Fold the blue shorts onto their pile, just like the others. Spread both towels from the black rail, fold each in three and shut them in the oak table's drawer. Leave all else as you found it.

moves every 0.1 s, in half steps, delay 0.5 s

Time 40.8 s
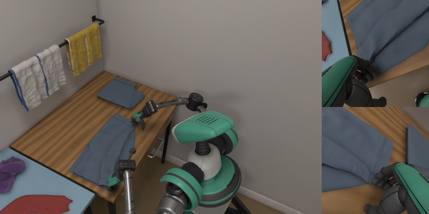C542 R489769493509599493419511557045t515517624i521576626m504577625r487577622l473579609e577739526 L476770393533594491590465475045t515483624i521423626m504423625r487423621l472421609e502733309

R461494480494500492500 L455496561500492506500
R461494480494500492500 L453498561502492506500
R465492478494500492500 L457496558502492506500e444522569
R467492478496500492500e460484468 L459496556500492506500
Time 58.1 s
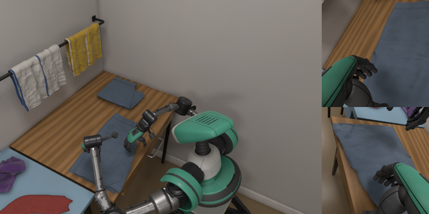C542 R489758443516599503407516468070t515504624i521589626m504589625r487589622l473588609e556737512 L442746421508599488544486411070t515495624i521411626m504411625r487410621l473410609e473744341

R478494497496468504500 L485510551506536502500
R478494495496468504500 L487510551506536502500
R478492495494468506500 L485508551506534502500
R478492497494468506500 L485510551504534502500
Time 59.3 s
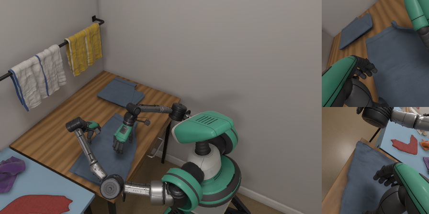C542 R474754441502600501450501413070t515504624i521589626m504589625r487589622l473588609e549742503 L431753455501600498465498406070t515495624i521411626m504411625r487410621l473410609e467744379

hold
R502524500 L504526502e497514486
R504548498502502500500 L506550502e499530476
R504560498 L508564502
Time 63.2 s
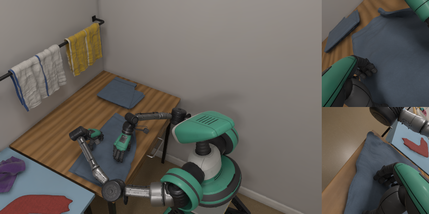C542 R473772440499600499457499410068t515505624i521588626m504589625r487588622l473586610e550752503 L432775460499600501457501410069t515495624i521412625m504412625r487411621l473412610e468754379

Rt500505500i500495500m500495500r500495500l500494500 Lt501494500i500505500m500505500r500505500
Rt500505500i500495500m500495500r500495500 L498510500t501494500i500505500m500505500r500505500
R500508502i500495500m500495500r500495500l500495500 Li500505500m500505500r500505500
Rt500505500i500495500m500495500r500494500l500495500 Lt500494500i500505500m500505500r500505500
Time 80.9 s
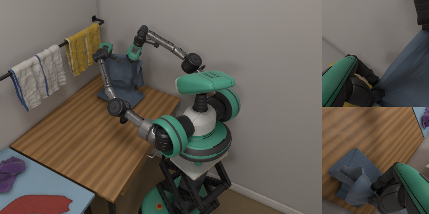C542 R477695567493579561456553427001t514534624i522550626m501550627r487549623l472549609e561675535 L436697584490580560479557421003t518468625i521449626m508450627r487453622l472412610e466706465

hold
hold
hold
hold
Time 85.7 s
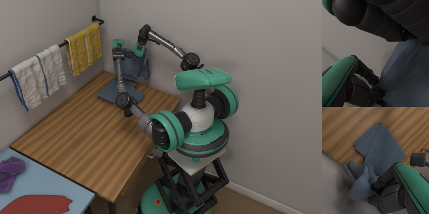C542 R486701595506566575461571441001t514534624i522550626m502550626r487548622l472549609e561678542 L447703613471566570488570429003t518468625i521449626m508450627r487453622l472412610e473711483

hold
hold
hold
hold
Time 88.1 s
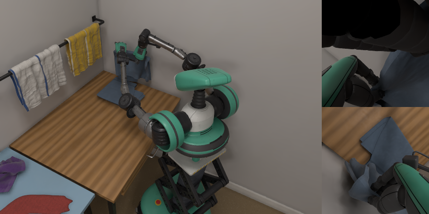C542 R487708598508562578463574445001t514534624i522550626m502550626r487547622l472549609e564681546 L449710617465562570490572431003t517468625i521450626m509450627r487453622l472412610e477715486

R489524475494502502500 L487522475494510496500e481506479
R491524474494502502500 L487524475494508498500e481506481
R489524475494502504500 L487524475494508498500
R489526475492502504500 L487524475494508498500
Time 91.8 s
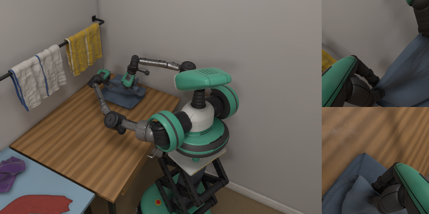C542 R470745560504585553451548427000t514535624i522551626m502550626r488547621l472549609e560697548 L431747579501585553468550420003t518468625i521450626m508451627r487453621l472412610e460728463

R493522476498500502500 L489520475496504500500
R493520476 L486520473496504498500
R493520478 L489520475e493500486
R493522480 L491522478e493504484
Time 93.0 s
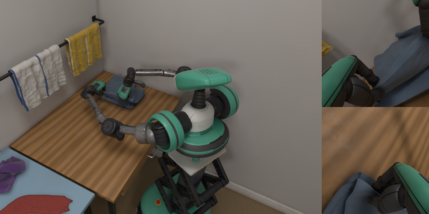C542 R464759545502587550450544425000t514535624i522551626m502550626r488547622l472549609e556704545 L425761564506587548464547419003t518468625i521450626m508451627r487453621l472412610e458733455

hold
hold
hold
hold
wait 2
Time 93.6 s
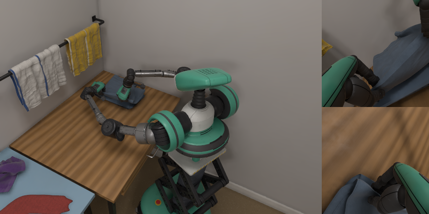C542 R464760544502587550450544425000t514535624i522551626m502550626r488547622l472549609e556705545 L424762564506587548464547419003t518468625i521450626m508451627r487453621l472412610e458734454

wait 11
R500502498 L498502494
R500506496 L498506492
R498508494 L496508492
R498508494 L496508492
R498508496 L496510492
R498508496 L496508492
R498506498 L498504494
hold
hold
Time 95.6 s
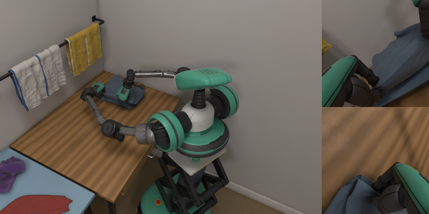C542 R463761544502587550450544425000t514535624i522551626m502550626r488547622l472549609e555705544 L424763563506587548464547419003t518468625i521450626m508451627r487453621l472412610e458734454

hold
hold
R500500498t505535483i497478489r501497498l500501500 L498500496t501464483i497521489
R500498496t503523491i498491496m503497497r500504500l498506501 Lt500476490i499509495m496503496r500496500l499500500
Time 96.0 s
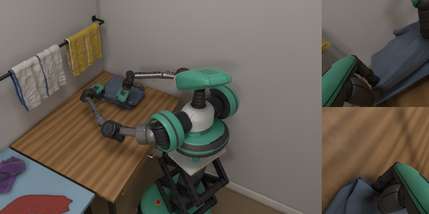C542 R463763543502587550450544426000t514535624i522551626m502550626r488547621l472549609e555706544 L424765562506587548464547419003t518468625i521450626m508451627r487453621l472412610e458735453

R500498496t501500498i500510500m501512499r498519502l498518501 L496500494t498498498i500489501m496487499r499480502l500507501
R498498496t501485500i500521499m501521499r499525501l500524500 L498498494t497512500i499479500m498481500r498473502l501510500
R498498496t501481501i500521499m501517499r501519499l501517499 L498498494t497516501i499480499m499478500r499480500
R498498496t500484501i500515499m501514499l501509499 Lt498515500i499485498m499485499r500490499
R500498496t500495500i500505500m501506500r501504499l501505499 L500498496t499506500i500495499m499494499r502496499l500500499
R500498496 Lt500501500l500500499
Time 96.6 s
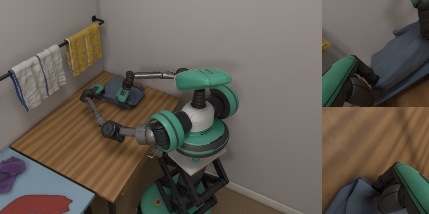C542 R463763542502587550450544426002t514536624i521553626m503552627r488550622l471553610e555706544 L423765561506587548464547419004t518466624i522447626m506448626r487451621l471414610e458735453

R498496496l501502500 L500498496t500499500
R498496496i500499500 L500498496
R498498496 L498498496t500499500
R498496494 L498496496
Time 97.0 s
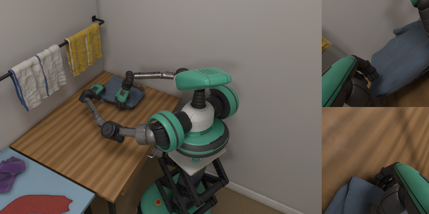C542 R462763542502587550450544426041t515518624i521575625m504574625r488573621l471574609e554706543 L423765560506587548464547419042t515482624i521425625m504425625r486426622l473423610e457735452

R498488494e498488496 L498488494
R498480492e498482496 L498478492
R498474492 L495474490
R495474490 L498474492
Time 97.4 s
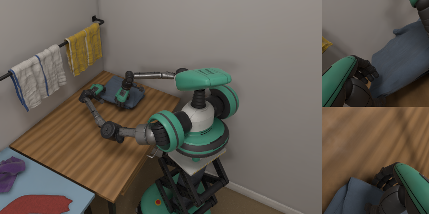C542 R462763541502587550450544426041t515519624i521575625m504575625r488574621l473577609e554706543 L423765560506587548464547419041t515481624i521425625m504425625r488425622l473423609e457735451

R496474492 L498474492
R498472492 L495472490
R505464490 L497466480
R513454485 L500460472
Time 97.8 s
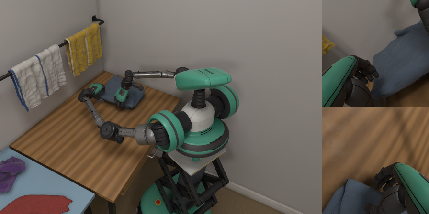C542 R461760540502587550450544426041t515519624i521574625m504575625r488574621l473577609e553704542 L422762558506587548464547419040t515481624i521425625m504425625r488425622l473423609e456735450

R517448485 L502458466
R519448485 L502456466
R517448483 L502456468
R517452485e510470505 L502460470
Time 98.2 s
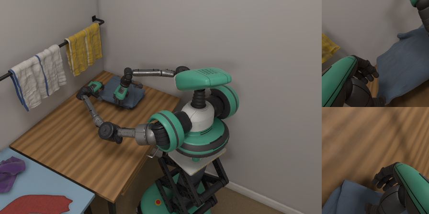C542 R461754538502587550450544426041t515519624i521574625m504575625r488574621l473577609e552702541 L421756556506587548464547419040t515481624i521425625m504425625r488425622l473423609e455733448

R512470491 L501476482
hold
R500500500 L500498500
hold
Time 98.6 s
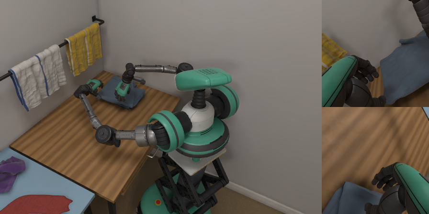C542 R464743534502587550450544426041t515519624i521574625m504575625r488574621l473577609e555697543 L421747549506587548464547419040t515481624i521425625m504425625r488425622l473423609e453732441

R500498500500502500500t500497500i500503500m500503500r500503500l500503500 Lt500503500i500497500m500497500r500497500l500497500
R502486508498514504500 L498494492502494500500
R503474516498526508500t500498500m500502500 L495488484504486498500e496498462
R505468518498532508500 L493488478504482498500
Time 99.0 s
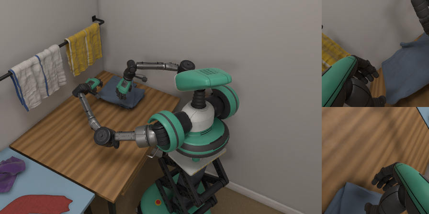C542 R466738533502587550450544426041t515519624i521574625m504575625r488574621l473577609e557693544 L421743546506588548464547419040t515481624i521425625m504425625r488425622l473423609e452730437

R505466518498532508500 L495488478506482500500
R505468520496532508500 L495488478506482500500
R505468520496532508500 L495488478506484498500
R505468520498534508500 L493488480506484498500
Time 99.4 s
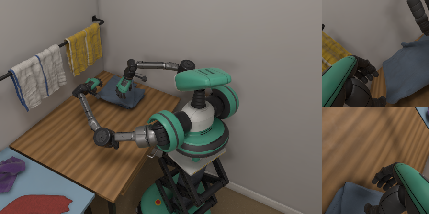C542 R466736534504587549444542429046t515517624i521577625m504577625r488577621l473579609e557692545 L421742545505587549467548418045t515483624i521423625m504423625r488422622l473421609e451731436

R505468520498534508500 L493488480504484500500
R505470518498532508500e512478503 L493488480504482500500
R507468518498532508500e512476503 L495488480506482500500
R507468518498532508500e514478501 L495488478506484498500
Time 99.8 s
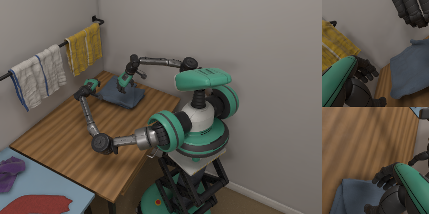C542 R468730538510589545426537443046t515516624i521577625m504577625r488577621l473580609e561689547 L419739540499585552479551417046t515483624i521423625m504422625r488422622l473420609e451730426

R505466520496532508500 L495486480506484498500
R505468520496532508500 L493488480504482500500
R505466522498532508500 L493486480506482500500
R507468520498532506500 L495488480506484498500
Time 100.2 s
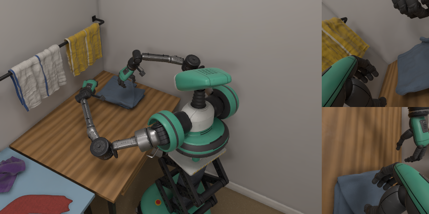C542 R469723542515590540412531463046t515516624i521577625m504577625r488577621l473580609e564685548 L417737536492583555490554417046t515483624i521423625m504422625r488422622l473420609e451729418

R507468518498532508500 L495488480504484498500
R507468518498532508500 L495488480504482500500
R507468520498532508500 L495490480506482500500
R505468520498532508500 L495488480506484498500
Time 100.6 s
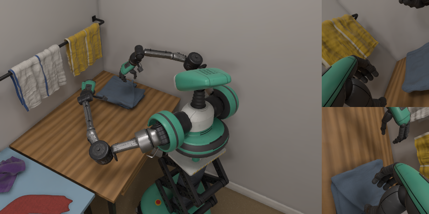C542 R470716546518593533404524484046t515516624i521577625m504577625r488577621l473580609e566681548 L415734532486581557501557418046t515483624i521423625m504422625r488422622l473420609e452726410

R505468520498532508500e501476490 L495486480506484498500
R507468520496532506500 L493488480504484500500
R507470518496530506500 L495488482504484500500
R505482510498520504500
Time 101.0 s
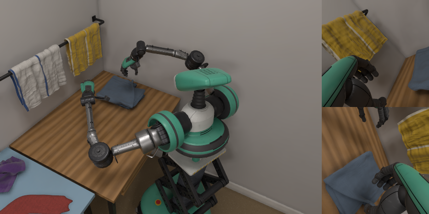C542 R471709550520594527402518508046t515516624i521577625m504577625r488577621l473580609e568677548 L414732528479579558512561421046t515483624i521423625m504422625r488422622l473420609e452721403

L500498498
L500498500
hold
R500504504
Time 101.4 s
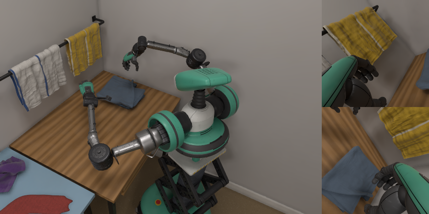C542 R473703554520596519406514530046t515516624i521577625m504577625r488577621l473580609e569673546 L412729524473577558522563426046t515483624i521423625m504422625r488422622l473420609e454717398

R497528524500506504500
R493554546500514506500
R491568559498518506500
R491568561498520506500
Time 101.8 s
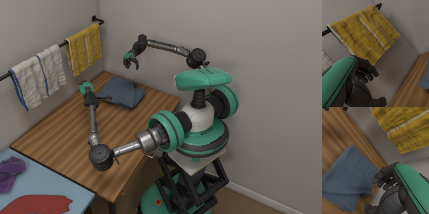C542 R473701554520596517408513536046t515516624i521577625m504577625r488577621l473580609e569672546 L412729523471577557524564427046t515483624i521423625m504422625r488422622l473420609e454716397

R493568558498518506500
R493566556498518506500e492528508
R493566556498518506500
R491566557498518506500
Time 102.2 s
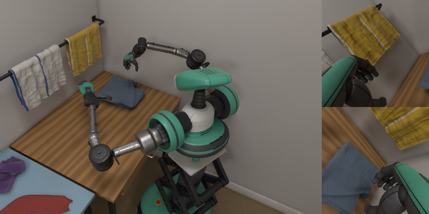C542 R472709561518597516410510542046t515516624i521577625m504577625r488577621l473580609e569675548 L412729523471577557524564427046t515483624i521423625m504422625r488422622l473420609e454716397

R491566559500518506500
R491568559500518506500
R493566556500518508500
R493564552498516508500
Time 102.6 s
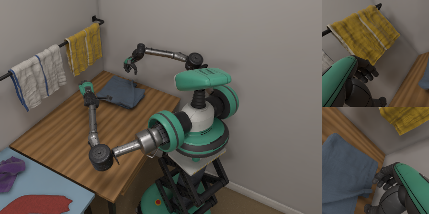C542 R469724574516598511416507554046t515516624i521577625m504577625r488577621l473580609e568683551 L412729523471577557524564427046t515483624i521423625m504422625r488422622l473420609e454716397

R494554538500510504500
R497546522
R499542514
R499542512
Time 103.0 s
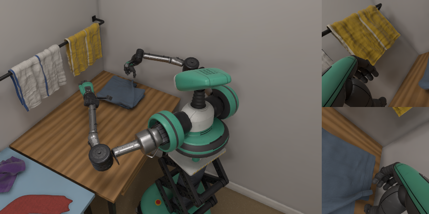C542 R467738586513599508424505564046t515516624i521577625m504577625r488577621l473580609e565691551 L412729523471577557524564427046t515483624i521423625m504422625r488422622l473420609e454716397

R499540512e489516491
R499538512
R500522508
hold
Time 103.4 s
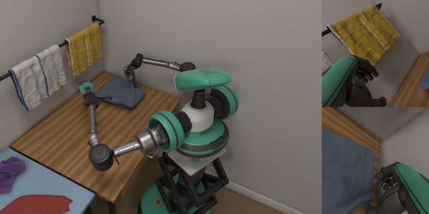C542 R466750594511599507428503569046t515516624i521577625m504577625r488577621l473580609e561699549 L412729523471577557524564427046t515483624i521423625m504422625r488422622l473420609e454716397

hold
R500498500
hold
R502504498498500498500
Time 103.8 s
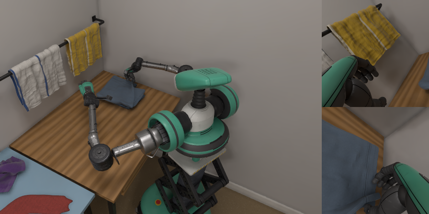C542 R465758596511599507428503569046t515516624i521577625m504577625r488577621l473580609e559703548 L412729523471577557524564427046t515483624i521423625m504422625r488422622l473420609e454716397

R504506498
R506508498498500498500
R506508498496500496500
R506510496
R506510496496500496500
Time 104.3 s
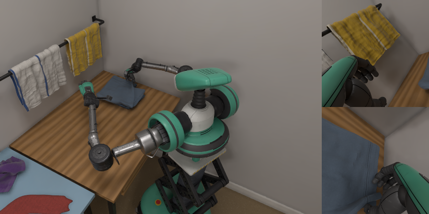C542 R465759597511599507428503569046t515516624i521577625m504577625r488577621l473580609e559704548 L412729523471577557524564427046t515483624i521423625m504422625r488422622l473420609e454716397

R508506498496502496500
R508502498496500496500
R510500497496500496500
R512500495496500496500
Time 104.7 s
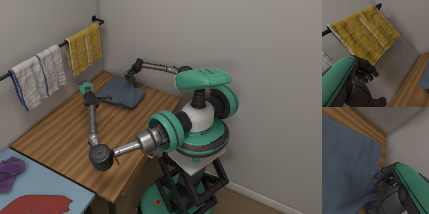C542 R466760596513599505428506569046t515516624i521577625m504577625r488577621l473580609e558705547 L412729523471577557524564427046t515483624i521423625m504422625r488422622l473420609e454716397

R512500495496500496500
R512500497496500496500
R510500495496500494500
R510500495496500494500
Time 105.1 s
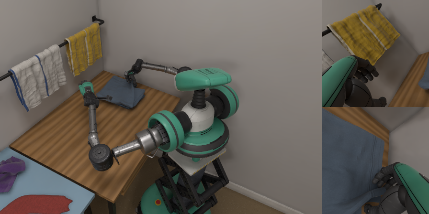C542 R468762595515599502428510569046t515516624i521577625m504577625r488577621l473580609e558706547 L412729523471577557524564427046t515483624i521423625m504422625r488422622l473420609e454716397

R510500495496500496500
R512500497496500496500
R512500497
R512502495496500496500
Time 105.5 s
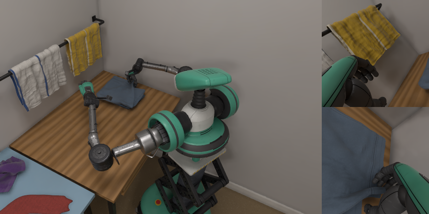C542 R470762595518598499429514569046t515516624i521577625m504577625r488577621l473580609e559706548 L412729523471577557524564427046t515483624i521423625m504422625r488422622l473420609e454716397

R512502495496500496500
R510502495496500496500
R510500497498500496500
R510502495496500496500
